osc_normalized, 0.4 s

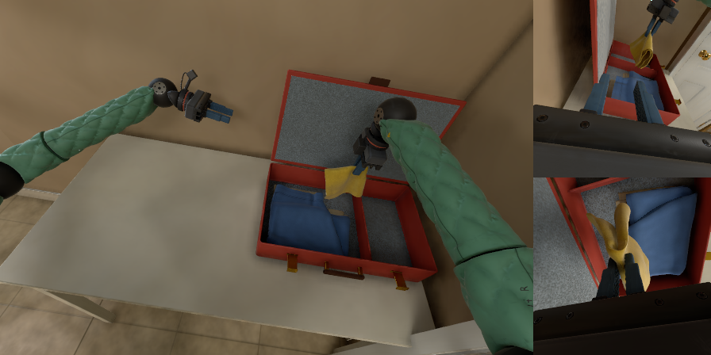R 928 -482 288, 9 2 -100, -98 -19 -9, 10. L 963 -44 315, 16 -97 -19, -98 -18 9, 36. Base. Camera 357 -304 799, 64 10 -76, 30 -95 12

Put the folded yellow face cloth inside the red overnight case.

[0.196, -0.295, -0.012, -0.005, -0.026, -0.011, 0.88, 0.180, -0.137, 0.099, -0.169, -0.011, 0.010, 0.35, 0.000, 0.000, 0.000]
